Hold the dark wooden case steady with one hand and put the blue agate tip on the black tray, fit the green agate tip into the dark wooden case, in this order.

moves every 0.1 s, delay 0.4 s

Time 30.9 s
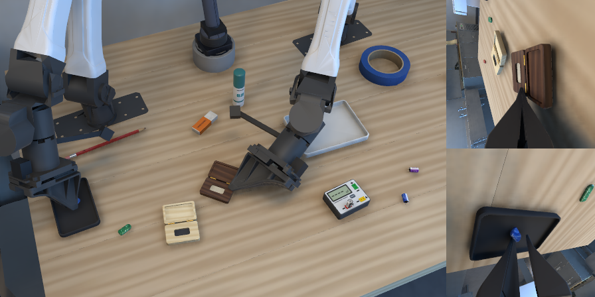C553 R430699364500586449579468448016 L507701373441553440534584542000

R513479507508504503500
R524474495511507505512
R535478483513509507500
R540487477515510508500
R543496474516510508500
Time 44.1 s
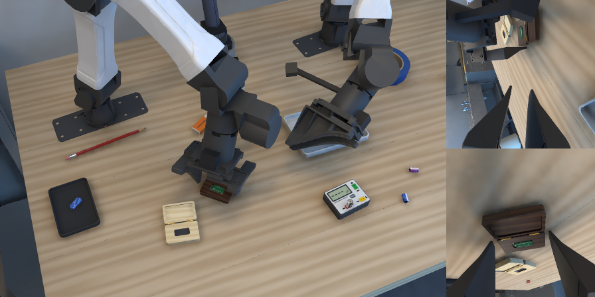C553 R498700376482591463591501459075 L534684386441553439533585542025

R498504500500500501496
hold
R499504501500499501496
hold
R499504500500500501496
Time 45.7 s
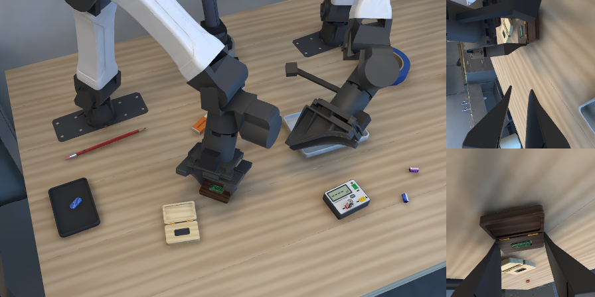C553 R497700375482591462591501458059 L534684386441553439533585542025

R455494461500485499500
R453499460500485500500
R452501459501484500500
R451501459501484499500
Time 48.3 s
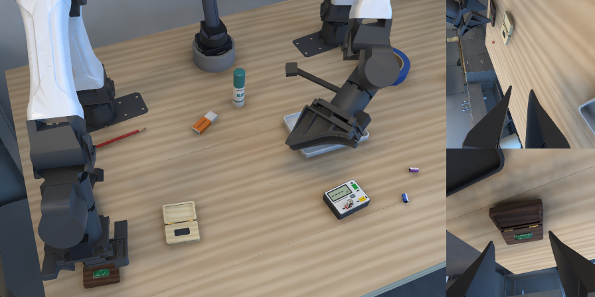C553 R448694336505593463599501516075 L534684387441553439533585542025

hold
R500496499499500500500
hold
hold
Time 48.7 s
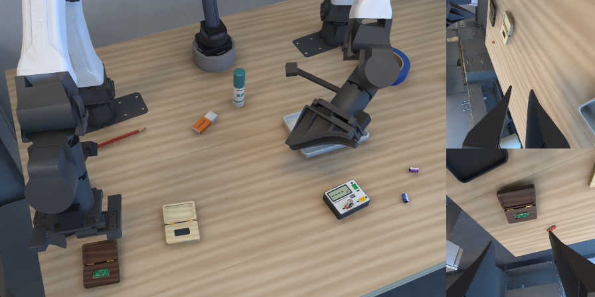C553 R447682339505592461599501515075 L534684387441553439533585542025

R499497500
hold
hold
hold
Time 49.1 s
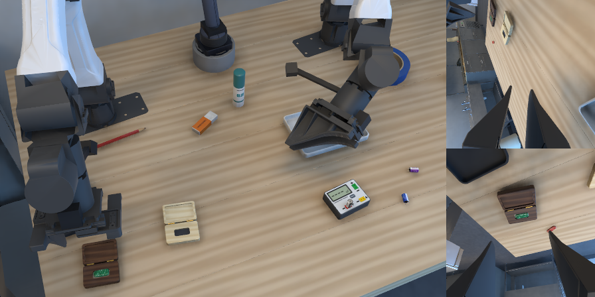C553 R447682339505592461599501516075 L534684387441553439533585542025

hold
hold
hold
hold
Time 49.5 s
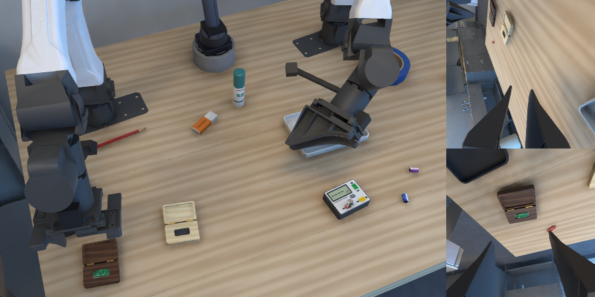C553 R447682339505592461599501515075 L534684387441553439533585542025

done
